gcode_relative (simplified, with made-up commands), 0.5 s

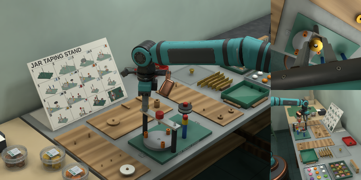R 621 60 137, 0 0 -100, 50 -86 0, 29. Base. Camera -201 1247 997, 52 -71 -48, -81 -59 0

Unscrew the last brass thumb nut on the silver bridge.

G91 G1 X0.5 Y-0.4 Z0.1 A0.1 B0.1 C41.2 S0.0
